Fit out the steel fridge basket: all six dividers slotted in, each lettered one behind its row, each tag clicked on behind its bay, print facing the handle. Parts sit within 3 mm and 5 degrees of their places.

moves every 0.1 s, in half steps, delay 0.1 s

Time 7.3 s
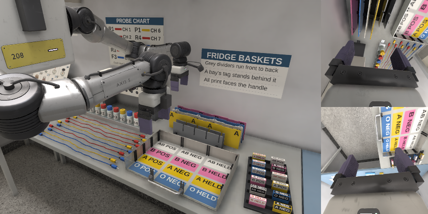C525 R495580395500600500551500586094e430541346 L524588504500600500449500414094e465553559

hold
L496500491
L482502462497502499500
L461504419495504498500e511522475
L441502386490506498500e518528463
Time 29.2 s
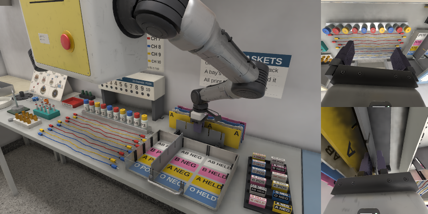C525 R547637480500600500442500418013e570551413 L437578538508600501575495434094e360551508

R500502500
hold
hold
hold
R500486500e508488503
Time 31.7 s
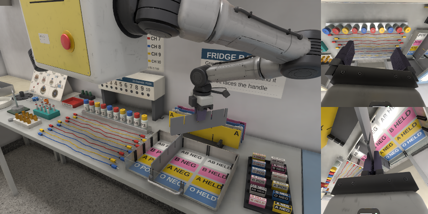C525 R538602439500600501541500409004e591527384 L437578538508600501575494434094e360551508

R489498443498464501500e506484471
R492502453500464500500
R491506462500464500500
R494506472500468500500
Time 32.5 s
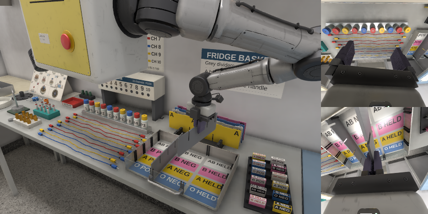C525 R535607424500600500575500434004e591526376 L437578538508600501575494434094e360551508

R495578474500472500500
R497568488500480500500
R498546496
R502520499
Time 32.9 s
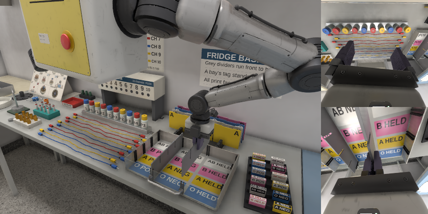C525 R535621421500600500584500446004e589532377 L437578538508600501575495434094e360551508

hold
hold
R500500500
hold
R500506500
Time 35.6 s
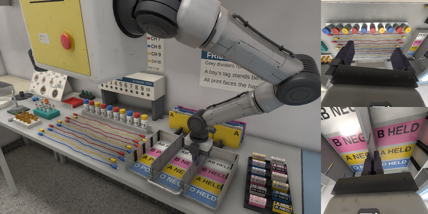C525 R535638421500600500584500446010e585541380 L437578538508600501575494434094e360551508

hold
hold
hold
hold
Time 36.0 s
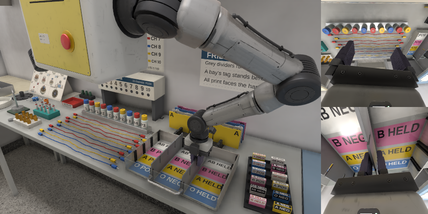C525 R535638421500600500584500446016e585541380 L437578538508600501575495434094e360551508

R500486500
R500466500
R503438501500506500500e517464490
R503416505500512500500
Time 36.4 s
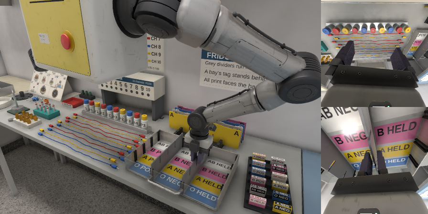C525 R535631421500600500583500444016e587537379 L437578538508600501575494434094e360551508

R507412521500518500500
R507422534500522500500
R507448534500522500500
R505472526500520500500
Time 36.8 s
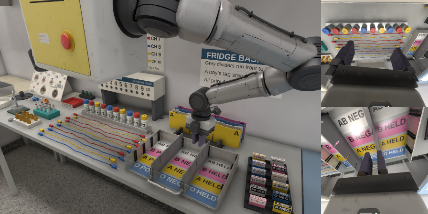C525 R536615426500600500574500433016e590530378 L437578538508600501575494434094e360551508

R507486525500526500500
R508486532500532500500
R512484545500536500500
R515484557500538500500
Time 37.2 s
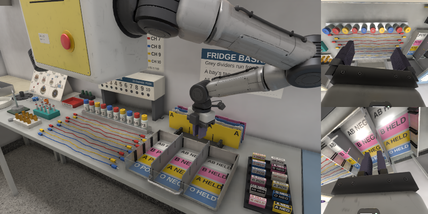C525 R538612433500600500558500418016e590530381 L437578538508600501575495434094e360551508

R517484565500538500500
R516484568500538500500
R516482568500538500500
R518482567500538500500
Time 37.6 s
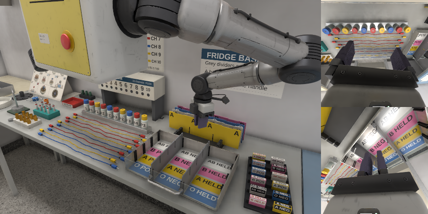C525 R542608449500600500529500404016e589530389 L437578538508600501575495434094e360551508

R518482569500538500500
R518482569500536500500e492496545
R517482569500536500500e492494545
R518484567502538499500
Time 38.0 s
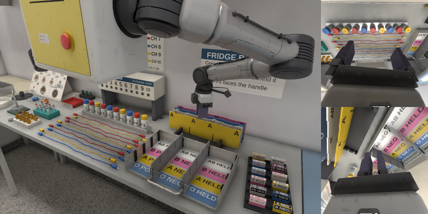C525 R546604463500600500502500400016e587530398 L437578538508600501575495434094e360551508

R516486563500538500500
R515488557500538500500
R512492550500536500500
R509498540499536498500
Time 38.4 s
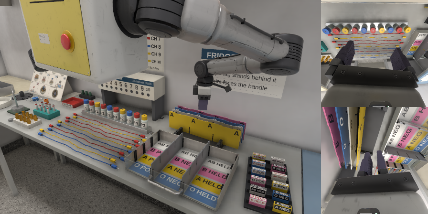C525 R548602474499600500478500402016e585531405 L437578538508600501575495434094e360551508

R507502530501532497500
R506504523502528499500
R509516529500524500500
R511534539500522500500
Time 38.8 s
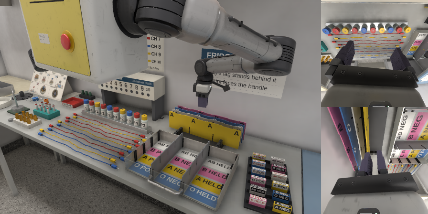C525 R550603480500600500457500410016e582533409 L437578537508600501575494434094e360551508

R508560536500524500500
R505578526500528500500
R503570512500520500500
R500546504e486518509
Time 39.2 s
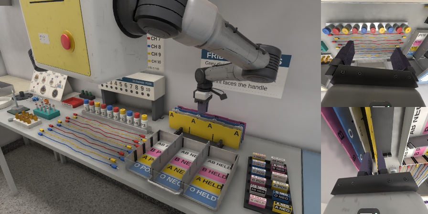C525 R551617486500600499443499418016e576541414 L437578538508600501575495434094e360551508

R502520499
R502506499
hold
hold
R500522500
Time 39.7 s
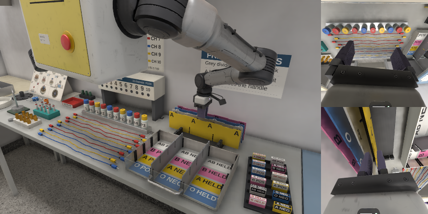C525 R551620486500600500442500418016e575541415 L437578538508600501575495434094e360551508

R500546500
R497562499
R500560500502500499484
R503542501
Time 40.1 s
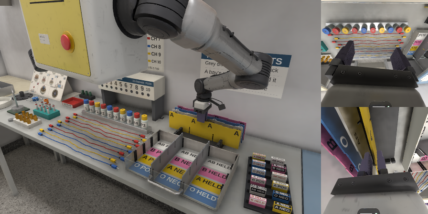C525 R551630486500600500442500418016e571547416 L437578538508600501575495434094e360551508

R500520500
hold
hold
hold
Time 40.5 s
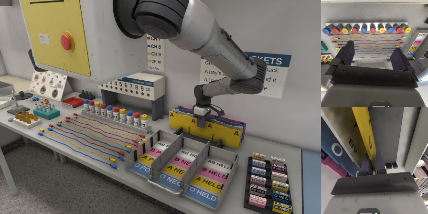C525 R551634486500600500442500418004e570549416 L437578538508600501575495434094e360551508

hold
hold
R501486502
R500470500
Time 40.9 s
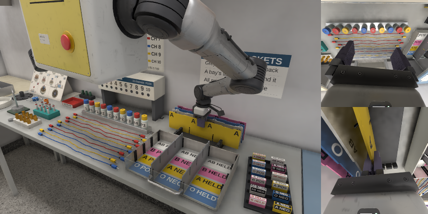C525 R551633486500600500442500418004e570548416 L437578538508600501575495434094e360551508

R499444498
R496424491
R483422468e538458474
R469434442497498499500
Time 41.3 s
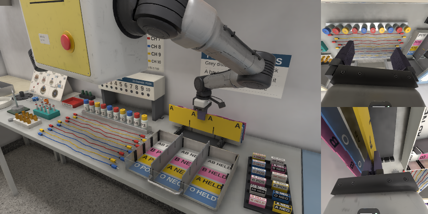C525 R550619483500600501442501418004e577541412 L437577538508600501575494434094e360551508

R458456423
R451472412
R449480409498498501500
R448482407
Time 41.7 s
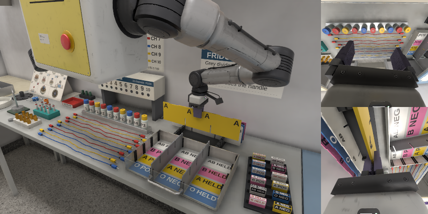C525 R540611466501600500443501418004e582539401 L437578538508600501575494434094e360551508

R449482409497498499500
R449480409e511498457
R449480409499498498500
R450482411
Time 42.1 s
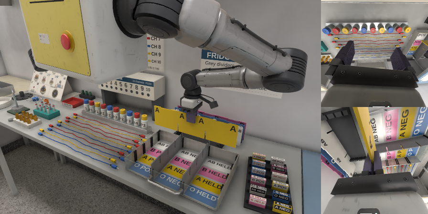C525 R529607444503600499444501417004e585539392 L437578538508600501575494434094e360551508

R450484411498498501500
R454486420498498501500
R467508438497498499500
R480530461
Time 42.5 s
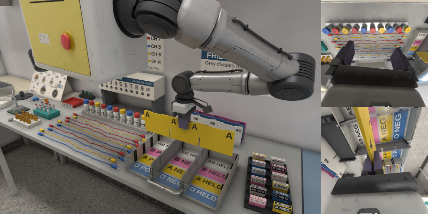C525 R520607429503600498445500416004e584542384 L437578538508600501575494434094e360551508

R492538482
R497532495
R502518499
hold
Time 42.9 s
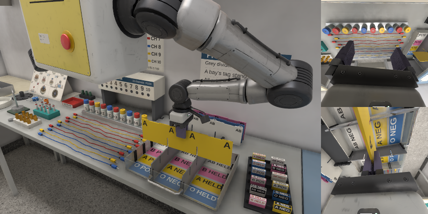C525 R520612427503600498445500416004e583545382 L437578538508600501575495434094e360551508

hold
hold
R500514500
R500528500
R498534501e494510505
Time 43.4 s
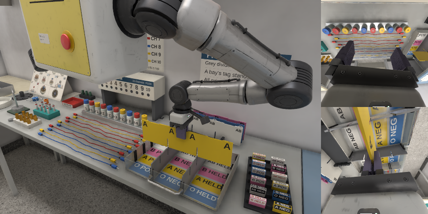C525 R520615427503600498445500416004e582546382 L437578538508600501575495434094e360551508

R498530501
R497522503
R496516502501500502500
R498514501
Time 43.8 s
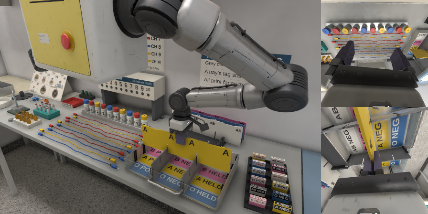C525 R519621428503600498445500416004e581548383 L437578538508600501575495434094e360551508

R502516499503500503500
R502520499503500503500
R503520497502500504500
R502512499
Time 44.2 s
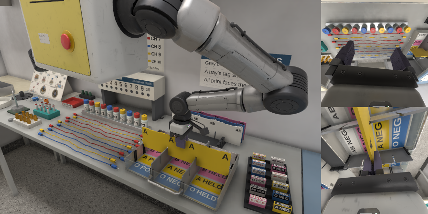C525 R520624428501600500446500416004e580549381 L437578538508600501575494434094e360551508

hold
hold
hold
R500510500
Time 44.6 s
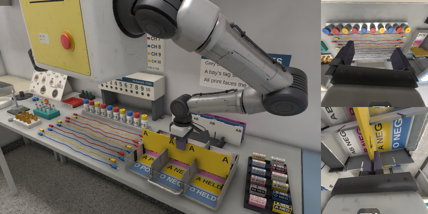C525 R520625428500600500446500416004e580549381 L437578538508600501575495434094e360551508

R500524500
R499534498
R500538500
R500532500
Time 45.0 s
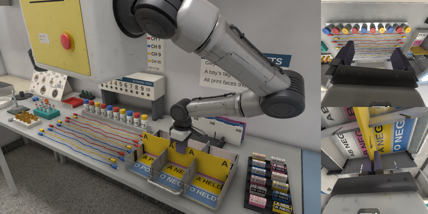C525 R520632427500600500446500416004e578552381 L437578538508600501575495434094e360551508

R500520500
R500510500
hold
hold
R499504498500500500512
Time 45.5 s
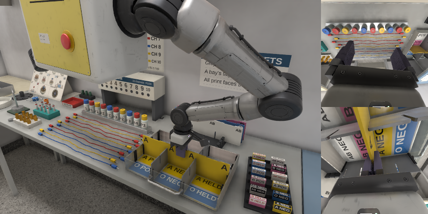C525 R520634428500600500446500416004e578553382 L438578538508600501575494434094e360551508

hold
R499502498
hold
hold
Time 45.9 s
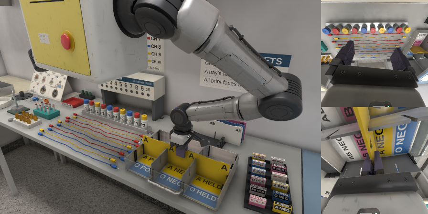C525 R520634427500600500446500416014e578553381 L437578538508600501575494434094e360551508

R500500500
hold
hold
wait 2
R500484500
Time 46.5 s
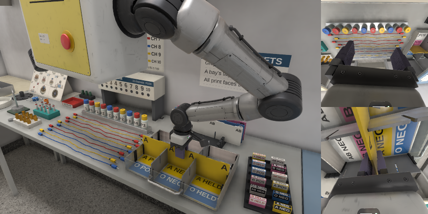C525 R520634427500600500446500416016e578553381 L437578538508600501575495434094e360551508

R500466500
R503436501e521470502
R505414506
R518418529
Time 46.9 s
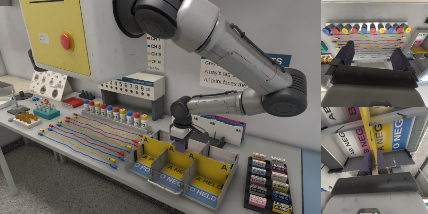C525 R521619428500600500446500416016e581548381 L437578538508600501575494434094e360551508

R530438555500502500500
R543464579
R552484593
R554494598500502500500
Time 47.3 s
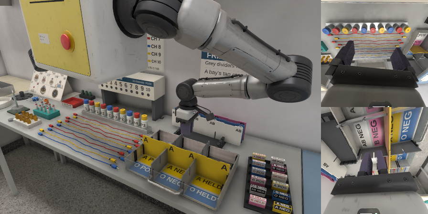C525 R529613443500600500445500417016e584541388 L437578538508600501575495434094e360551508

R555496600
R555496600e496480559
R555496600
R558494601500502500500
